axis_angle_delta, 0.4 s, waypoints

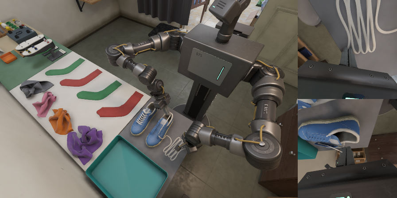R 388 -65 132, 8 54 -84, -99 -7 -13, 1. L 457 144 12, 0 0 -100, -58 -81 0, 2. Base. Camera 767 148 920, -41 -39 -83, -65 76 -4

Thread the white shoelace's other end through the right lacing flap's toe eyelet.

right position: 0.1 0.0 0.0; gripper: 0.0
left position: 0.1 0.1 0.7; rotation: 0.40 -0.49 0.78 0.2; gripper: 0.0
base: 0.0 0.0 0.0
